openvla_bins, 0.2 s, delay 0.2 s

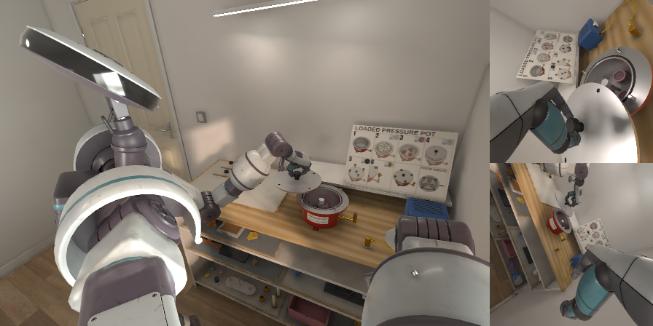R 385 247 534, 54 77 34, 11 -46 88, 34, tips 21 21 153, 21 96 155, 9 54 93. L 258 50 1182, 3 57 82, -99 13 -6, 16, tips 22 -32 153, 23 -82 155, 9 -55 79. Base. Camera 1640, -10 -88 -46

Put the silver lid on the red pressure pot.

128 128 128 128 128 128 73 128 128 128 128 128 128 128 128 128 152 139 106 127 133 131 2 128 128 128 128 128 128 128 128 128 128 128 128
